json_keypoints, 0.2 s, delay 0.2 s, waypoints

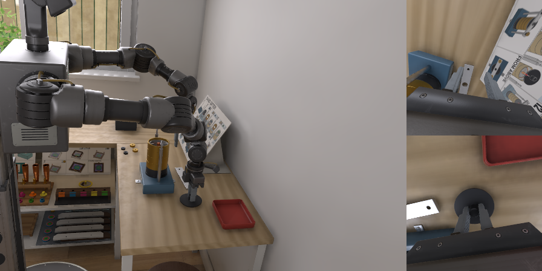R 589 -76 787, 0 0 -100, 2 -100 0, 21. L 621 218 882, 0 0 -100, 100 2 0, 48. Base. Camera 162 -1164 1556, 35 85 -39, 94 -32 13
{"right": {"points": [589.6, -75.3, 907.0, 588.8, -55.1, 786.9, 589.5, -95.9, 787.0]}, "left": {"points": [620.9, 217.9, 1002.3, 655.0, 219.0, 882.4, 586.9, 217.5, 882.3]}, "base": [0.0, 0.0, 0.000]}

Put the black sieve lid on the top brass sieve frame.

{"right": {"points": [592.3, -62.9, 963.0, 592.2, -46.8, 843.1, 592.4, -77.8, 843.0]}, "left": {"points": [621.0, 218.0, 1002.2, 655.1, 218.9, 882.3, 587.0, 217.7, 882.2]}, "base": [0.0, 0.0, 0.001]}
